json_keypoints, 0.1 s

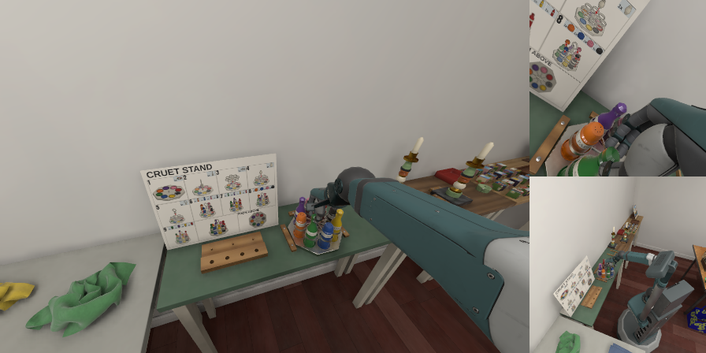R 451 255 149, 0 0 -100, 85 52 0, 14, tips 16 33 124, 24 62 125, 7 62 125. Base. Camera 19 214 571, 74 38 -55, 46 -89 0
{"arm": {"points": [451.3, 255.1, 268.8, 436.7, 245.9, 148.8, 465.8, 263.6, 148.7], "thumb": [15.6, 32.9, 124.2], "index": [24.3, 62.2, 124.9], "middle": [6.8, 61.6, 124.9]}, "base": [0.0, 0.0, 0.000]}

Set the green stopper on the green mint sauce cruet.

{"arm": {"points": [451.2, 255.3, 269.0, 437.4, 246.4, 149.0, 465.0, 263.2, 148.9], "thumb": [15.6, 31.9, 124.2], "index": [24.3, 63.2, 124.9], "middle": [6.8, 62.6, 124.9]}, "base": [0.1, 0.0, 0.000]}
